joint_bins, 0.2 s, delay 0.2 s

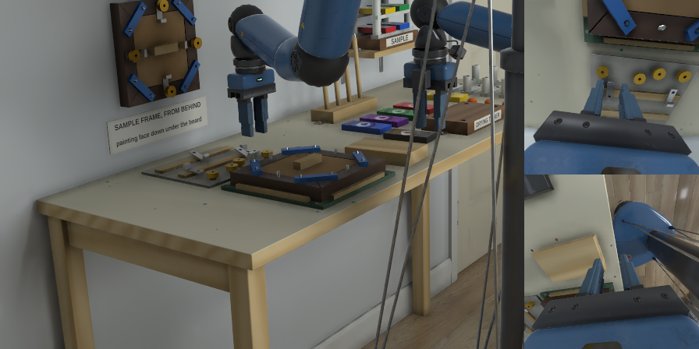R joints -26 -28 135 0 -107 -74, 240 -140 85, 0 0 -100, -99 -17 0, 32. L joints -17 20 84 0 -103 21, 534 79 74, 0 0 -100, -7 100 0, 30. Torso joints 726. Base. Camera -863 1221 500, 74 -61 -28, -65 -76 -6

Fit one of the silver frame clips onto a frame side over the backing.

128 128 128 128 128 128 87 128 129 126 128 129 128 81 128 128 128 128
